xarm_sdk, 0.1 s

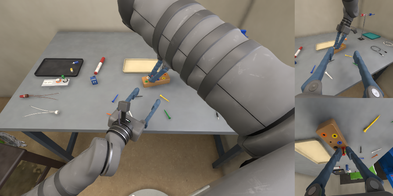R 585 -278 51, 19 45 -87, -92 40 0, 14. L 411 -168 150, 64 -73 -24, -77 -61 -19, 70. Camera 107 -38 588, 55 -25 -80, -41 -91 0
right.set_servo_cartesian([585.5, -278.1, 51.4, 179.8, 29.0, -113.4])
right.set_gripper_position(97)
left.set_servo_cartesian([411.2, -168.3, 150.2, -141.8, -72.4, -88.6])
left.set_gripper_position(482)

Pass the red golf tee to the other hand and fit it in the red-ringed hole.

right.set_servo_cartesian([586.6, -277.2, 50.5, 179.8, 29.0, -113.4])
right.set_gripper_position(165)
left.set_servo_cartesian([411.3, -168.4, 150.2, -141.6, -72.4, -88.6])
